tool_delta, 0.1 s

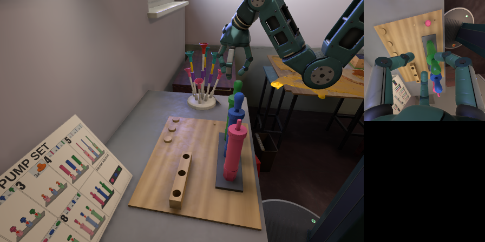R 171 252 672, 0 100 -1, 61 0 -80, 51, tips 0 -34 152, 29 17 152, -29 17 152. Base. Camera 549, -1 56 83, 100 2 0

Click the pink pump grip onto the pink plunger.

R530482533500501501501t500500500i500500500m499500500 B500500500
